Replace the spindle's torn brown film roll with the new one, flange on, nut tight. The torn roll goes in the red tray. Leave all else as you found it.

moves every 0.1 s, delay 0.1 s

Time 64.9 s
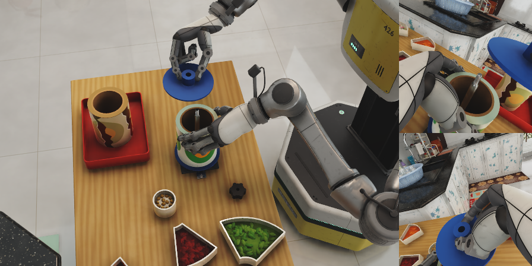C553 R493713453493564424401501510012t515530633i518569635m507549567r489546560e504716566 L499744440435562545556499583103t509510632i525391635m507391635r489394631e601743377

Rt500535486 Lt499512495i499484493m500488495r500486495
Rt501535486 Lt499508497i499490495r500489495
Rt501535486 Lt500503499i500496497
Rt501535486 Lt500499500i500502500
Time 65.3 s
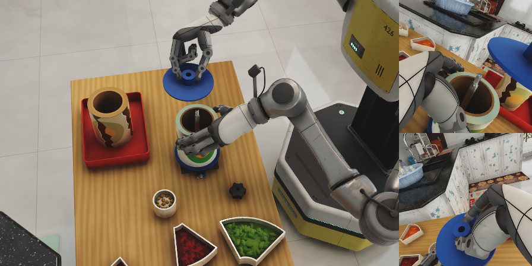C553 R493713453493564424400501510012t515530633i518569635m507549567r489546560e504716566 L499744440435562545556499583104t507522627i525377629m507379631r489380627e601743377

Rt501535486 Lt500498501
Rt501535486 Lt500498501
Rt501535486 Lt500498501
Rt501535486
Rt501535486
R503499496t501535486 L505494498
R507500488t501535486 L512485493e509489491
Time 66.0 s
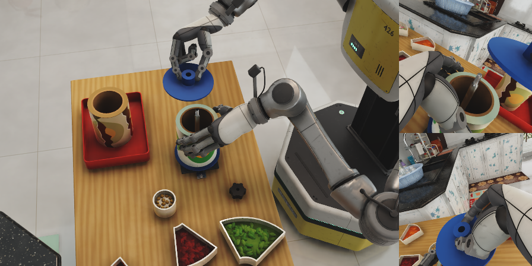C553 R493713453493564424401501510012t515530633i518569635m507549567r489546560e504716566 L499744440435562545556499583104t508519628i525379629m507378630r489378626e601743377

R511501480t501535486 L520476486499500500500e516481485
R514503475t502535486 L526471482499501499500e522476482
R512507478t502535486 L525477481496503496500
R507511488t502535486 L520490482491506492500
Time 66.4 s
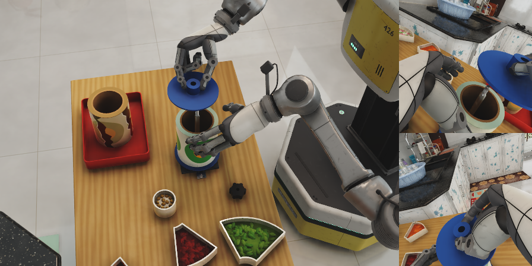C553 R496714446493564424400501510012t515530633i518569635m507549567r489546560e504715558 L506736435435562544556500583104t508519628i525379629m507378630r489378626e607735371

R503510497t502535486 L513501484488507489500
Rt502535486 L509507487487508488500
Rt502535486 L508511488487508488500
Rt502535486 L508512487487507488500
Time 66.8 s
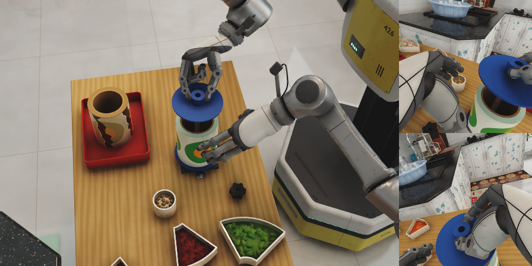C553 R498718442493564424401501510012t515530633i518569635m507549567r489546560e504717555 L513736427450577539565504576104t508519628i525379629m507378630r489378626e615725366

Rt502535486 L508512487487507488500
Rt502535486 L507511488487508488500
Rt502535486 L507512489487508488500
Rt503535486 L507511489487507488500
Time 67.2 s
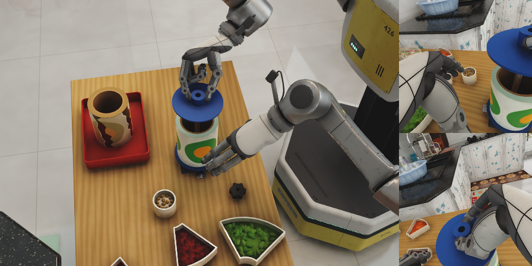C553 R498718442493564424401500510012t515530633i518569635m507549567r489546560e504717555 L517742421469591528574505567104t508519628i525379629m507378630r489378626e616718365

Rt503535486i505466484 L508512489487507488500e496486502
Rt503535486e500504499 L508512489487508488500
Rt503535486 L507512489488507489500
Rt503535486 L506512490489506490500
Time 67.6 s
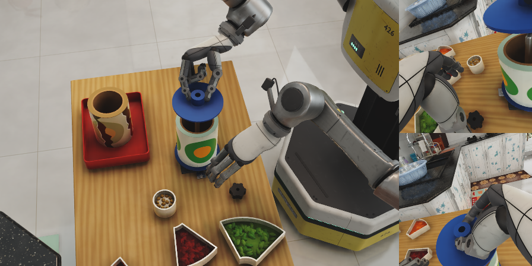C553 R498718442493564424401500510012t515530633i516569634m507549567r489546560e504718555 L521748415488599511582503557104t508519628i525379629m507378630r489378626e615713366

Rt503535486 L505508494492505492500
Rt503535486
Rt503535486 L501499500
Rt503535486
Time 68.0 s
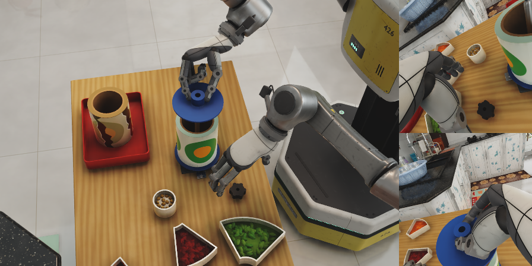C553 R498718442493564424401501510012t515530633i516569634m507549567r489546560e504718555 L523752412500600501586500551104t508519628i525379629m507378630r489378626e614711366

Rt503535486
Rt503535486 Lm500501500
Rt503535486 Lt500498502i497502502m499516501r499510502
Rt503535486 Lt501495504i495506504m498548490r498538500
Rt503535486 Lt501491505i493508505m499569463r499569477
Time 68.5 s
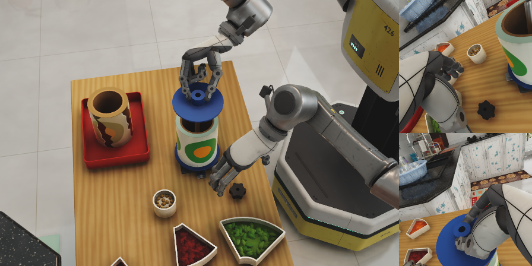C553 R498718442493564424401500510012t515530633i516569634m507549567r489546560e504718555 L523752411500600501586500551104t508519629i523379630m506388631r488383627e614711366

Rt503535486 Li494508503m501553454r501566451
Rt503535486 Lm502527460r503539448
Rt502535486 Lm501507481
Rt502535486
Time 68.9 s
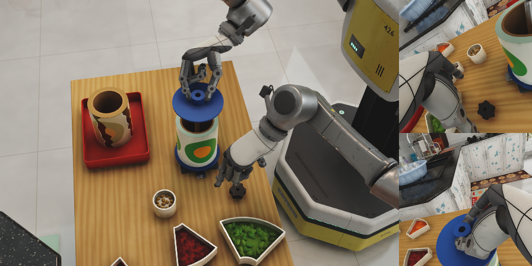C553 R498718442493564424401500510012t515530633i516569634m507549567r489546560e504718555 L523752411500600501586500551073t509510633i516391635m507452584r489456578e614711366

Rt502535486 Lr500500496
R500501500t502535486 L501504501499501500500t501495501i500502500
R499505499t502535486 L501513501499502500500t501492501i500505500
R499508499t502535486 L502523501500503500500t502489501i500507500
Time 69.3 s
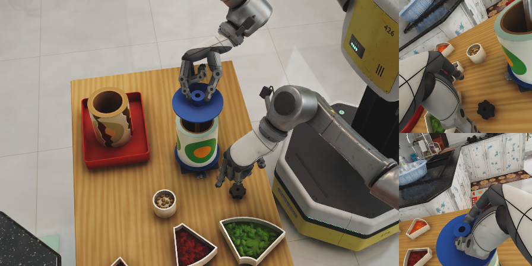C553 R498718442493564424400500510012t515530633i516569634m507549567r489546560e504718554 L523753412500600500586500550067t509507634i516394636m507453580r489456571e614712366

R500511500t502535486 L502530502500503500500t502490500i500505499
R500515501t502535486 L502531502500503500500t501491499
R500519501t502535486 L501527502t501491500i500504499
R501519501t502535486 L501522501500501500500t502491500i500507500
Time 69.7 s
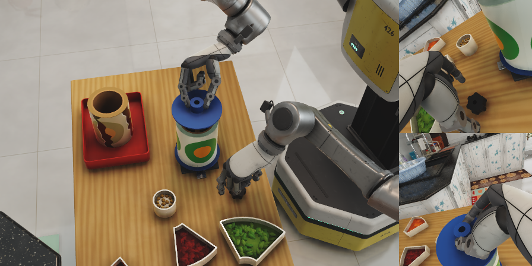C553 R498725441493564424400500510012t515530633i516569634m507549567r489546560e504721555 L524766412500600500588500547051t511494634i516402636m507453580r489457571e615719366

R501519501t502535486 L501518501500501500500t502490500i500510499
R501516501t502535486 L501511501t502491500i500510500
R501513501t502535486 L501504500t501497500i500509500
R500508501t502535486 Lt500498500i500504500e500499500
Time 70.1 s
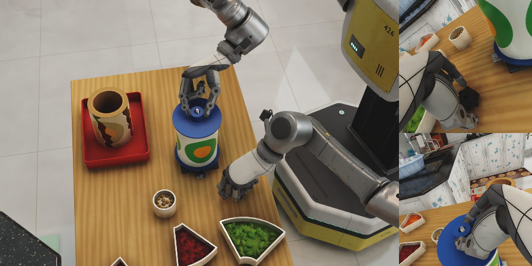C553 R498733441493564424400500510012t515530633i516569634m507549567r489546560e504726557 L524773412500600500589500546034t513483634i516413635m507453580r489457571e616724366

R500503501t502535486e501507499 Lt500499500i500503500
Rt502535486 L500499501
R501500500t502535486 Lt500498500
Rt502535486 Lt500496499i500507499m500500499
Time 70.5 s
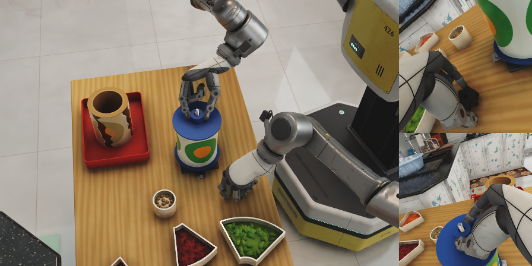C553 R498735442493564424400501510013t515530633i516569634m507549567r489546560e504729557 L524773412500600500589500546031t513482634i516417636m507453580r489457571e616724366

Rt502535486 Lt500501500i500501500m500499500
Rt502535486 Lt500500501i500499500
R500499500t502535486 Lt500501500m500500501
Rt502535486
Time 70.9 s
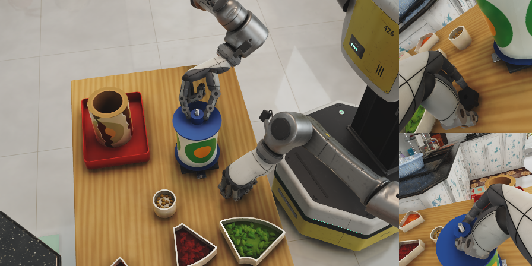C553 R498734442493564424401500510013t515530633i516569634m507549567r489546560e504728557 L524773412500600500589500546030t513482634i516418635m507453580r489457571e616724366

Rt502535486
Rt502535486
Rt502535486
Rt501527490i505473489 Lt500498500i500502500
Rt500510498i502491498 Lt501495501i500505500
Rt500499500i500501500 Lt501492501i500508500
Lt502490500i500510500
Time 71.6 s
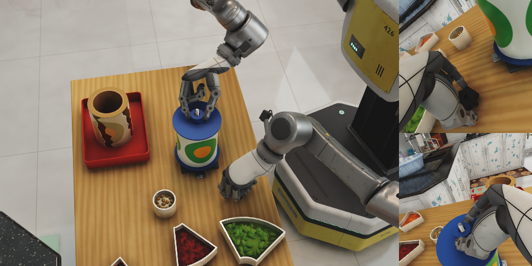C553 R498734442493564424400500510013t515530633i517569635m507549567r489546560e504728557 L524773412500600500589500546027t514479634i516419635m507453580r489457571e616724366

Ri499501500 Lt502489500i500511500
Rt500500499 Lt500495499i500505499m500500499
Rt500498500i500502500 Lt501482495i502518495m500500497r500500498
Rt499493500i500507500m500499504r500499503 Lt503469488i505531487m500500496r500500497
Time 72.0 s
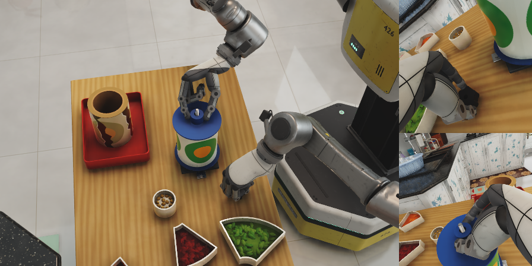C553 R498734441493564424400500510016t515527633i516572635m507549567r489546560e504728557 L524773412500600500589500546015t515472635i516427636m507453580r489457571e616724366

Rt498492500i500510500m500498507r500499506 Lt504463484i506536484
Rt499495500i500507500m500499509r500499507 Lt504465485m500500497r500500497
Rt500498501m500499508r500499506 Lt504463484i507537483m500500497r500500497
Rm500500506r500499505 Lt504464485i506538483m500500497r500500497
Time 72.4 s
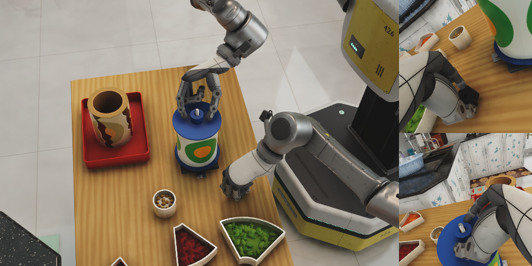C553 R498734441493564424400500510027t514520633i516581635m507547574r489545565e504728557 L524773412500600500589500546012t515469634i517428635m507453576r489456568e616724366

R501498502r500498504 L501497501t504464485m500500497r500499497
R502491508t500501500i500500501 L501487501t504463485m500500497r500499497
R502482516 L500475501t504463484m500500497r500499497
R501475525 L500463501500499501500t504463484m500500497r500499497e497478500
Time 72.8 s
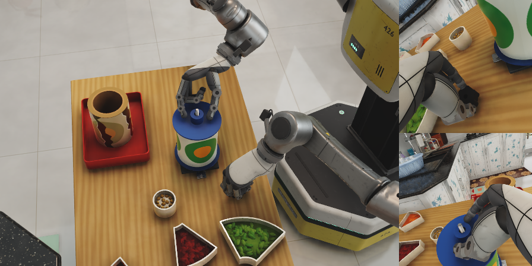C553 R498733442493564424400501510027t514520634i516581635m507547580r489543571e504728557 L524771412500600500589500546012t515469634i517428635m507453572r489456564e616723366

R500473531500502500500 L499455503t504463484m500499497
R494476537500505500500 L497450505500499500500t504463484r500499498
R489483542500508500500 L496449506t504463484r500499499
R486486545500509500500 L495449507t504464484m500499499r500499499
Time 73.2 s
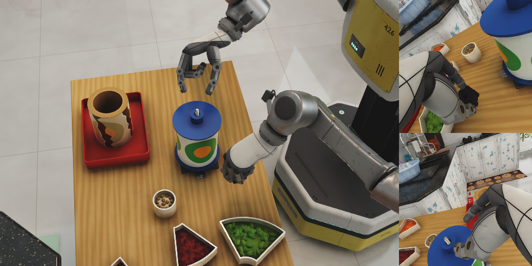C553 R497723455490564424401500514027t514521634i516581636m507547580r489543571e504721568 L523753413499600501588500547013t515469634i516428635m507452569r489455561e614712366

R485487546501510500500e505493533 L494449508500499499500t504464484e486471510
R485488546501510500500 L492450511t504464485e484470512
R485489545500510500500 L489453514499499500500t504464485
R485488545500511500500 L483460521t504464485
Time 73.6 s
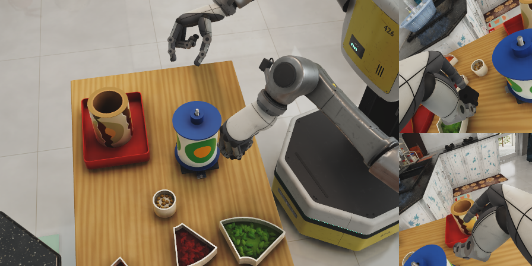C553 R490717475479564426404500528027t514521634i516581636m507547580r489543571e506717583 L520732416500600501588499548013t515469634i516428635m507451568r489454560e609700370

R485488545501511500500 L476469527500498500500t503464485
R485488544501510500500 L471480533t503464485
R486489542500509500500 L469490536500499501500t503464485
R488490536500508500500 L470497536t503464485i507537483
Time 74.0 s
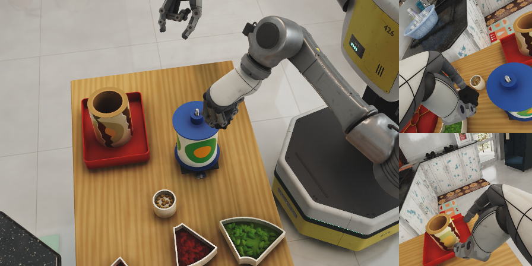C553 R483713495468564430409500542027t514521634i516581636m507547580r489543571e511712598 L510718427501600501587499550013t515469634i516428635m507451568r489454560e595692380

R491492527500507500500 L473502532500499501500t503465485e470499528
R496495514 L483510520t503465485e481502518
R500497504 L493516508t503465485
L499511501500500501500t503464485
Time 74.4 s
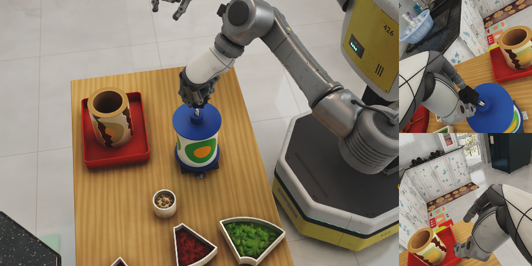C553 R478710507462564433414501551027t514521634i516581636m507547580r489543571e516710607 L499719441501600500586499551013t515469634i516428635m507451568r489454560e582691391

Lt503464485
L502500500t503464485
Lt503464485
Lt502465485
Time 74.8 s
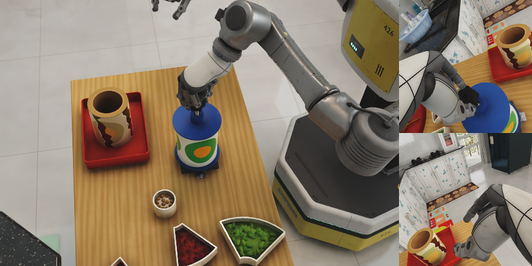C553 R478709507461564434414500551027t514521634i516581636m507547580r489543571e516709607 L498722441500600500586500551013t515469634i516428635m507451568r489454560e582693391

Lt502465485
R502499499 L502499499t502465485
R502499498 L502499498t502464485i507537483
Lt502464485
Lt502464485
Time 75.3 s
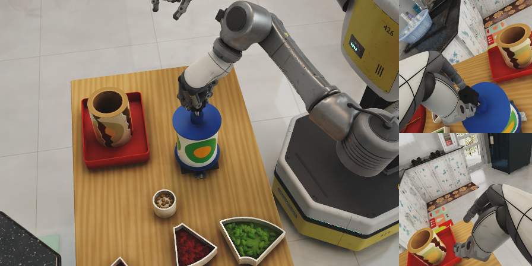C553 R478710507461564434414500551027t514521634i516581636m507547580r489543571e516709607 L498723441500600500586500551013t515469634i516428635m507451568r489454560e582693391

Lt502464485
Lt502464485
L502501500t502464485i506538483
L502505501t502464485
L502509501t502464485
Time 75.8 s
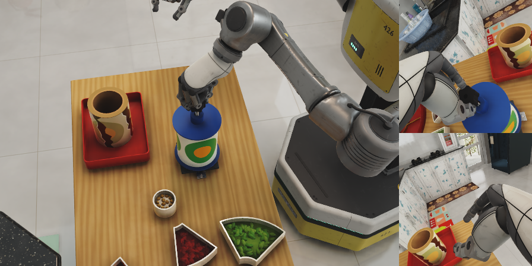C553 R478710507461564434414500551027t514521634i516581636m507547580r489543571e515709606 L498723441500600500586500551013t515469634i517428635m507451568r489454560e582693391

L502511501t502464484
L502508500t502464484i505538482
L501503500t502464484
L501500501500512500500t502464484
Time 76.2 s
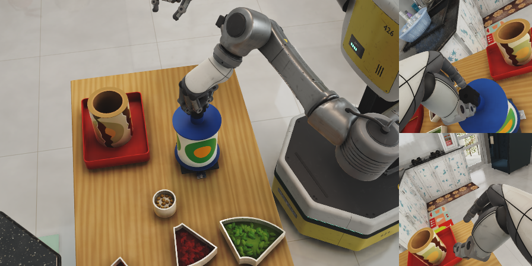C553 R478710506461564434414500551027t514521634i516581636m507547580r489543571e515709606 L498727441500600500586500551013t515469634i518428635m507451568r489454560e582695390

L501500501500533500500t502464484
L501500500501548500500t502464485
L502500500501553500500t502464485
L501500501501542501500t502464485
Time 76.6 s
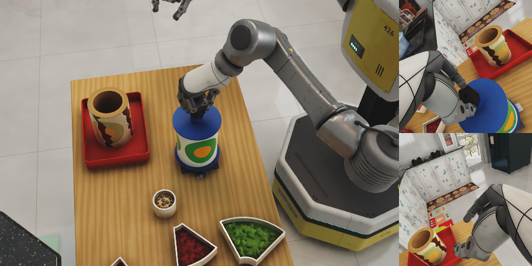C553 R478709506461564434414500550027t514521634i516581636m507547580r489543571e515710606 L498727441500600500599500512013t515469634i517428635m507451568r489454560e587699384

L501500501501521501500t502464485e505504495
Lt502463484
Lt502463484
Lt502463484
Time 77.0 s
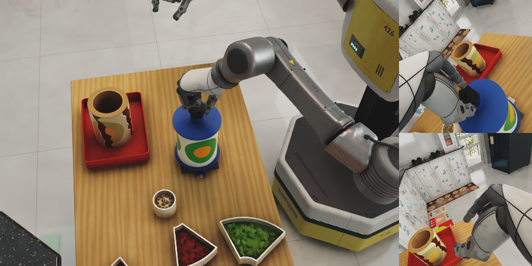C553 R478709506461564434414500551027t514521634i516581636m507547580r489543571e516709606 L498727441500600500596501473013t515469634i517428635m507451568r489454560e591701381

Lt500481494i502520493
Lt500501500i500501500
Li500499500
hold
Lt500499500i501499500
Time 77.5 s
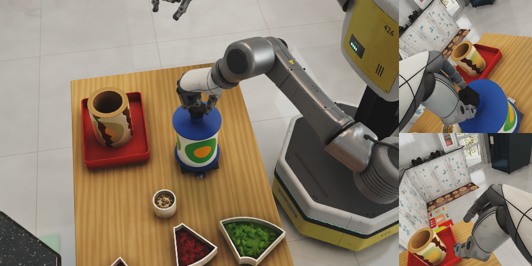C553 R478710507461564434414500551027t514521634i516581636m507547580r489543571e516709606 L498727441500600500596501473016t515472634i517427635m507451568r489454560e591701381

Lt500500499
Lt499504500i500496500m500500501r500500501
Lt499510500i500491500m500501506r500502505
Lt498514500i499486500m500502508r501503507
Lt498511500m500502508r501503507
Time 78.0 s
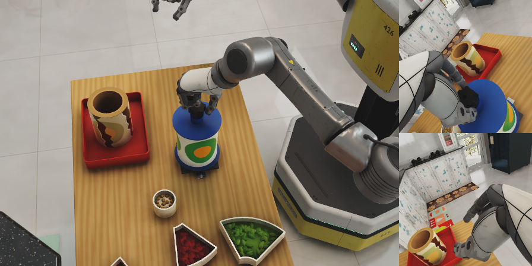C553 R478710507461564434414500551027t514521634i516581636m507547580r489543571e516709606 L498727441500600500596500473026t514478634i517420636m507452571r489455563e591701381

Lt499505500i499495500m500500506r500501506
Li500501500m500500504
L504499498501500503500i500502500m500500503r500500503
L510500496502500509500m500500502
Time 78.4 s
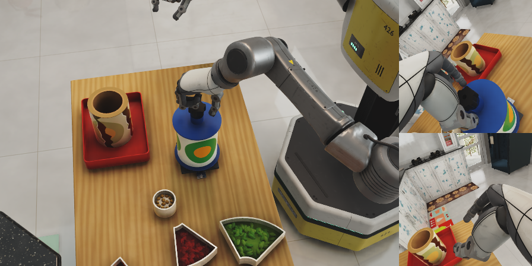C553 R478710507461564434414500551027t514521634i516581636m507547580r489543571e516709606 L498727441499600501596501473037t513486634i517413636m507453579r489457570e591701381

L513502495503499513500r500500501
L511504496504498514500
L510505502504497514500
L511505509504497514500
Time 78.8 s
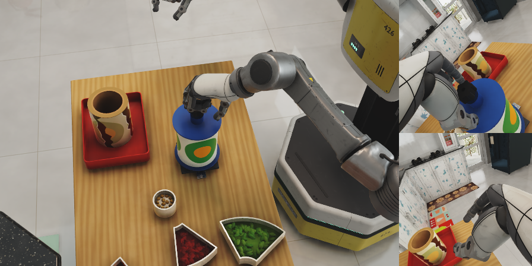C553 R478709506461564434414500550027t514521634i516581636m507547580r489543571e516709606 L502728440480598505595520476037t513486634i517412636m507453580r489457571e599708374

L515504511503498512500i500502500
L519503509502498508500i500504500
L520501503501497504500i500506500
L518500495500497501500i500508500
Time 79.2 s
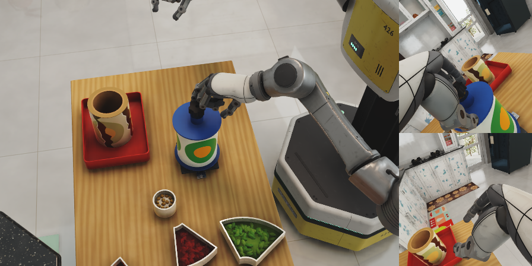C553 R478710507462564434414500551027t514521634i516581636m507547580r489543571e516709607 L507730444465593507591535481039t513486634i517408636m507453580r489457571e604717371

L514500487500496500500i499508499
L508500482500496500500i498508499
L501501480500496500500
L494501483501496499500
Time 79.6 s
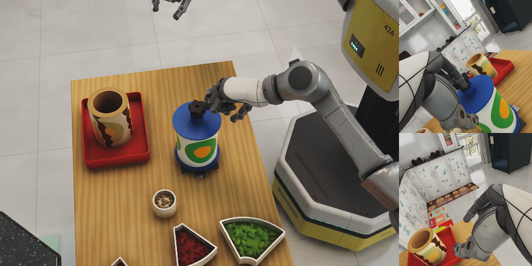C553 R478709507461564434414500551027t514521634i516581636m507547580r489543571e516709606 L512730439464593506592537485034t513486634i517417635m507453580r489457571e610718368

L489500488500496499500i499499500
L485499493500497500500i499497500
L483499500500497500500i499495501
L484500508500496500500i499493501
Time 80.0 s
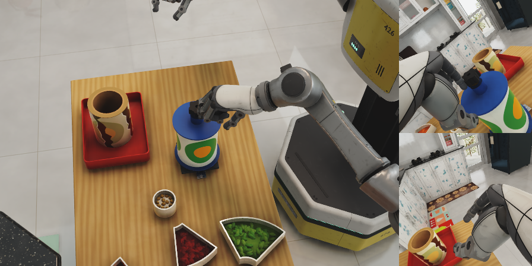C553 R478709506461564434414500551027t514521634i516581636m507547580r489543571e515709606 L507730434464593505593536490033t513485634i516420635m507453580r489457571e609718368

L488500514500497500500i500492501
L493499520499497500500i501494500
L500498521499497500500i502496500e483497510
L507499520500498501500
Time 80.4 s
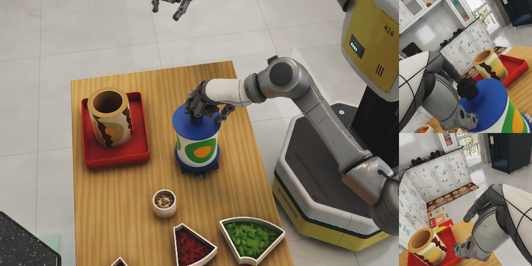C553 R478710506461564434414500551027t514521634i516581636m507547580r489543571e515709606 L502731440465593502593536495037t513485634i515411635m507453580r489457571e601719372

L513499516500498501500i502501500
L518499509500497500500i502503500
L519499503500497500500i501505500
L518499495500497500500i500507500
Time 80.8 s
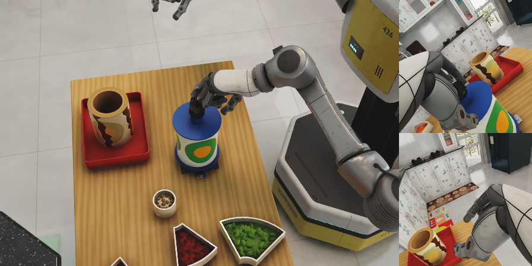C553 R478709507461564434414500551027t514521634i516581636m507547580r489543571e515710606 L507730446464593501593536498039t513486634i517407635m507453580r489457571e598719374

L514499488500497500500i499508500
L509500482500496499500i498508500
L502501480500496499500i497504500
L495501482500496500500
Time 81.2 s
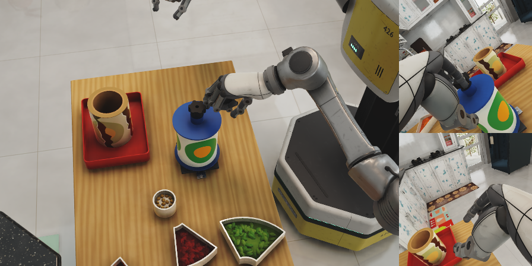C553 R478709507461564434414500551027t514521634i516581636m507547580r489543571e515710606 L512730441464593499593536502034t513486634i518418636m507453580r489457571e602718372

L489500486500496500500i497497500
L485499492500496500500i498494500
L483499500500497500500i498492500
L483500507500497500500i499491500
